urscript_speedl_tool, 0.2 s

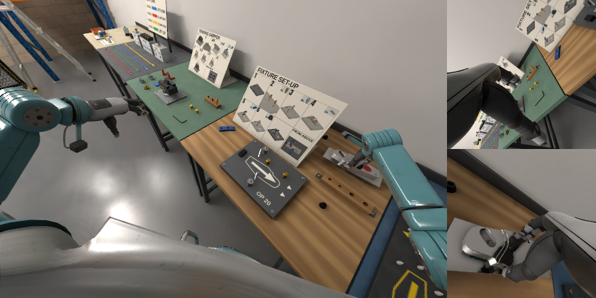R 553 523 340, 0 100 0, 94 0 35, 65, tips 16 8 125, 24 86 125, 6 90 125. L -311 334 380, -8 91 40, -66 25 -71, 96, tips 15 12 123, 21 -106 124, 4 -106 125. Base. Camera 576, 0 78 62, 100 0 0

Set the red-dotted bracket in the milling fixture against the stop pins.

speedl(in_tool([-0.047, -0.140, -0.069, 0.00, -0.01, -0.66]), a=5) # right
rq_move(122) # right
set_thumb([0.000, 0.000, 0.000]) # right
set_index([0.000, 0.000, 0.000]) # right
set_middle([0.000, 0.000, 0.000]) # right
speedl(in_tool([0.000, 0.000, 0.000, 0.00, 0.00, 0.00]), a=5) # left
rq_move(0) # left
set_thumb([0.000, 0.000, 0.000]) # left
set_index([0.000, 0.000, 0.000]) # left
set_middle([0.000, 0.000, 0.000]) # left
set_base([0.000, 0.000, 0.00])
